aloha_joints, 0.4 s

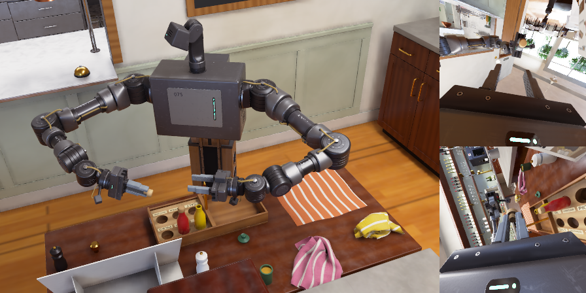R joints 79 50 -85 106 -22 30 -19, 524 -95 267, 0 96 -27, 0 -27 -96, 14. L joints 77 51 -92 111 1 30 -104, 500 74 301, 0 -100 0, 100 0 0, 48. Torso joints 766. Base. Camera 1634 423 1272, -80 -18 -57, -19 98 -4
[1.336, 0.890, -1.598, 1.936, 0.020, 0.529, -1.819, 0.43, 1.376, 0.873, -1.479, 1.850, -0.386, 0.530, -0.328, 0.12, 0.766, 0.000, 0.000, 0.000]

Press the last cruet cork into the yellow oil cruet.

[1.335, 0.856, -1.595, 1.935, 0.018, 0.496, -1.819, 0.43, 1.240, 0.847, -1.432, 1.933, -0.127, 0.481, -0.283, 0.10, 0.766, 0.000, 0.000, 0.000]
